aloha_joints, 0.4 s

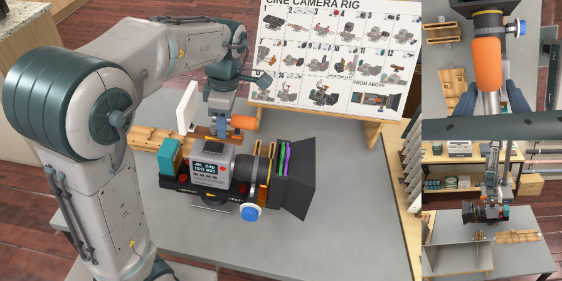R joints 30 -1 16 112 0 69 76, 421 -91 301, 0 -1 -100, -100 0 0, 44. Torso joints 580. Base. Camera -112 -196 795, 68 18 -71, 23 -97 -2
[0.530, -0.022, 0.283, 1.947, -0.003, 1.209, 1.329, 0.40, 0.580, 0.000, 0.000, 0.000]

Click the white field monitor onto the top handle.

[0.526, -0.045, 0.272, 1.809, 0.004, 1.370, 1.320, 0.40, 0.580, 0.000, 0.000, 0.000]
